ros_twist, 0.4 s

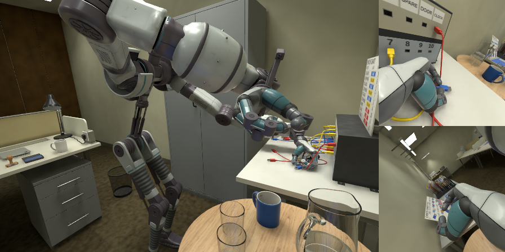R 735 -596 1158, 66 -67 -34, -71 -70 0, 7, tips 24 39 133, 26 78 135, 9 54 93. L 836 69 783, -42 -65 -64, -84 54 0, 0, tips 24 -46 133, 26 -77 134, 8 -56 80. Base. Camera 702 -926 1251, -41 88 -24, 91 40 -7

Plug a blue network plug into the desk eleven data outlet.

right_twist: {linear: {x: 0.000, y: 0.000, z: 0.000}, angular: {x: 0.00, y: 0.00, z: 0.00}}
right_gripper: {position: 0.007}
right_thumb: {thumb_x: 0.000, thumb_y: 0.000, thumb_z: 0.000}
right_index: {index_x: 0.000, index_y: 0.000, index_z: 0.000}
right_middle: {middle_x: 0.000, middle_y: 0.000, middle_z: 0.000}
left_twist: {linear: {x: 0.012, y: 0.020, z: 0.014}, angular: {x: 0.02, y: 0.00, z: -0.18}}
left_gripper: {position: 0.000}
left_thumb: {thumb_x: 0.000, thumb_y: 0.000, thumb_z: 0.000}
left_index: {index_x: 0.000, index_y: 0.000, index_z: 0.000}
left_middle: {middle_x: 0.000, middle_y: 0.000, middle_z: 0.000}
cmd_vel: {linear: {x: 0.000, y: 0.000}, angular: {z: 0.000}}
